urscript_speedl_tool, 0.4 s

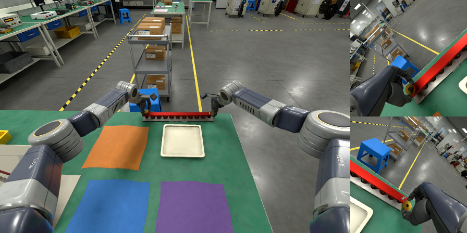R 204 537 606, 0 100 0, 2 0 100, 13, tips 15 28 124, 15 67 125, 7 45 62, -10 43 56, -22 42 51. L -162 553 632, 0 100 0, -17 -1 -99, 8, tips 4 -30 125, 27 -62 125, 7 -45 69, -10 -42 62, -22 -41 56. Base. Head 0 43. Camera 610, 0 68 73, 100 0 0

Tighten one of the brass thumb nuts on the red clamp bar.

speedl(in_tool([0.000, 0.000, 0.000, 0.00, 0.00, 0.00]), a=5) # right
rq_move(255) # right
set_thumb([0.000, 0.000, 0.000]) # right
set_index([0.000, 0.000, 0.000]) # right
set_middle([0.000, 0.000, 0.000]) # right
set_ring([0.000, 0.000, 0.000]) # right
set_little([0.000, 0.000, 0.000]) # right
speedl(in_tool([0.000, 0.000, 0.000, 0.00, 0.00, 0.00]), a=5) # left
rq_move(239) # left
set_thumb([-0.022, 0.031, 0.005]) # left
set_index([0.022, -0.025, 0.008]) # left
set_middle([0.000, 0.000, 0.000]) # left
set_ring([0.000, 0.000, 0.000]) # left
set_little([0.000, 0.000, 0.000]) # left
set_base([0.000, 0.000, 0.000])
set_head([0.00, 0.00])
